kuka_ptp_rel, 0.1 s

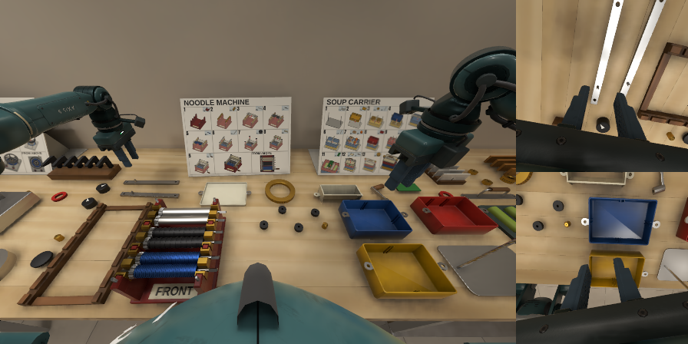R joints 90 70 -70 117 -80 107 34, 377 -309 224, -1 1 -100, 26 -96 -1, 32. L joints 98 41 -113 42 -73 83 89, 591 446 120, -1 1 -100, -100 0 1, 34. Torso joints 437. Base. Head 0 42. Camera 113 0 492, 74 0 -67, 0 -100 0

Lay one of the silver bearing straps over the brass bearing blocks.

L: PTP_REL {A1 -1.84, A2 -0.20, A3 0.16, A4 0.80, A5 -0.06, A6 -2.21, A7 0.99}
